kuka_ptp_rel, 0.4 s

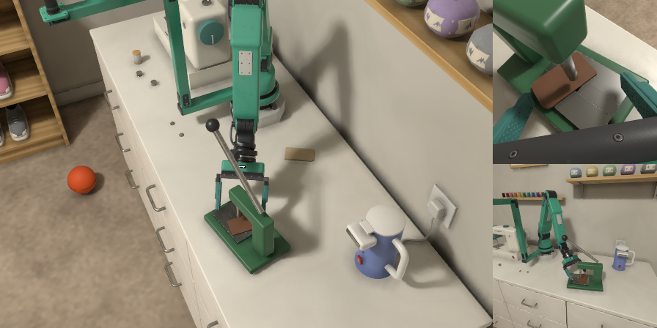R joints 31 24 141 -34 0, 382 -229 54, 65 -39 -65, -52 -86 0, 110. Camera 1250 -574 1232, -63 26 -73, 41 91 -3

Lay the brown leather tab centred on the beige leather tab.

PTP_REL {A1 -1.27, A2 4.12, A3 -2.01, A4 -6.42, A5 -0.22}
